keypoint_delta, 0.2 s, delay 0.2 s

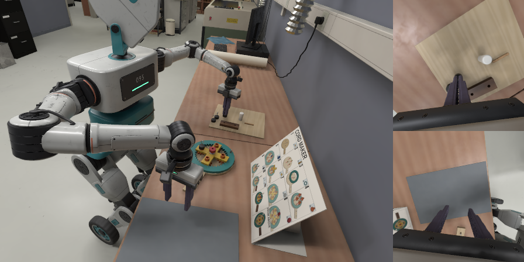R -14 589 430, 0 100 0, -89 0 46, 60. L 230 681 1148, 0 100 0, 79 0 -61, 3. Base. Camera 730, 5 59 81, 100 -8 0

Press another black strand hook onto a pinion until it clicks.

R500500500500501500499500500 L494446459495501500507501500 B500500500
